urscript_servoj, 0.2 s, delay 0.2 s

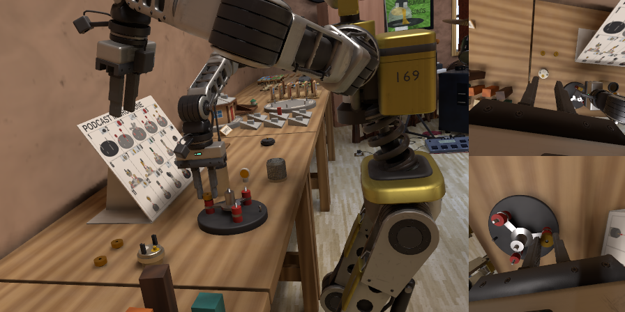R joints 98 -10 -114 77 -76 67 168, 391 112 889, 0 0 -100, 100 9 0, 24. L joints 132 68 -107 106 -79 89 -149, 446 321 1147, 34 -5 -94, -12 -99 0, 32. Torso joints 420. Base. Camera 29 1023 1256, 28 -92 -28, -96 -26 -13
servoj([1.7033, -0.1765, -1.9874, 1.3461, -1.3304, 1.1770, 2.9262]) # right
rq_move(199) # right
servoj([2.2979, 1.1796, -1.8716, 1.8562, -1.3822, 1.5551, -2.6001]) # left
rq_move(180) # left
set_torso([0.420])
set_base([0.000, 0.000, 0.0000])

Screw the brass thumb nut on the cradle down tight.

servoj([1.7038, -0.1772, -1.9853, 1.3420, -1.3288, 1.1796, 2.9211]) # right
rq_move(174) # right
set_base([0.000, 0.000, 0.0004])
